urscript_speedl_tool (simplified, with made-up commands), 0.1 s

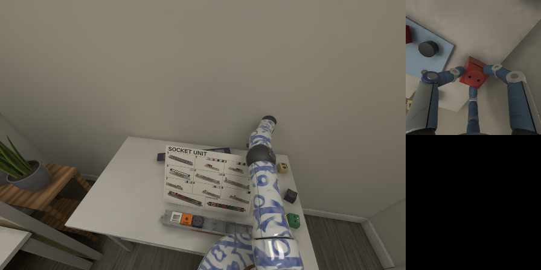R 334 764 648, 1 100 5, 12 -5 99, 42, tips 0 -27 146, 27 14 146, -26 14 146. Base. Camera 812, 0 69 73, 100 0 0

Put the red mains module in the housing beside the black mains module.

speedl(in_tool([0.001, 0.002, -0.024, 0.00, 0.00, 0.00]), a=5)
rq_move(206)
set_thumb([0.000, 0.000, 0.000])
set_index([0.000, 0.000, 0.000])
set_middle([0.000, 0.000, 0.000])
set_base([0.000, 0.000, 0.00])
